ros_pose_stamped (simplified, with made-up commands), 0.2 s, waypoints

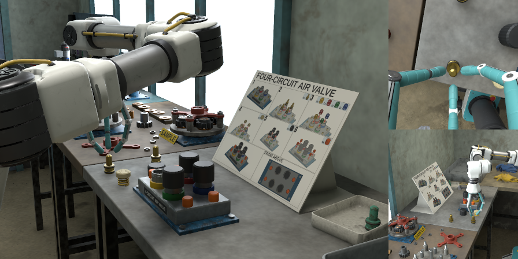R 395 292 69, 0 0 -100, -31 -95 0, 29, tips 0 -21 200, 18 11 199, -18 11 200. Camera -18 -870 433, 48 84 -25, 87 -50 0
pose: {position: {x: 0.3946, y: 0.2922, z: 0.0692}, orientation: {x: -0.987, y: 0.159, z: -0.002, w: 0.001}}
gripper: {position: 0.0290}
thumb: {thumb_x: 0.0000, thumb_y: -0.0206, thumb_z: 0.1996}
index: {index_x: 0.0182, index_y: 0.0106, index_z: 0.1995}
middle: {middle_x: -0.0182, middle_y: 0.0106, middle_z: 0.1998}

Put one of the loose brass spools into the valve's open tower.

pose: {position: {x: 0.3950, y: 0.2911, z: 0.0514}, orientation: {x: -0.987, y: 0.160, z: -0.001, w: 0.001}}
gripper: {position: 0.0286}
thumb: {thumb_x: 0.0000, thumb_y: -0.0197, thumb_z: 0.1988}
index: {index_x: 0.0175, index_y: 0.0106, index_z: 0.1994}
middle: {middle_x: -0.0170, middle_y: 0.0106, middle_z: 0.1988}
